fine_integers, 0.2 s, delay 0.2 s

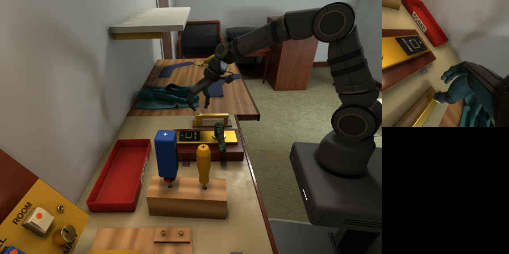R 518 -156 98, -4 -4 -100, 95 30 -5, 33, tips 12 16 105, 20 62 105, 6 62 105. Base. Camera 413 595 487, 16 -83 -53, -99 -17 -3
51803,-15611,9782,-18572,-25266,922,3286,1248,1627,10466,1993,6153,10516,561,6192,10538,0,0,0

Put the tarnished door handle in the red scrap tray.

47396,-5293,13597,-20024,-24279,3474,3730,1256,1436,10459,1980,6393,10502,558,6445,10534,-7,-14,-1
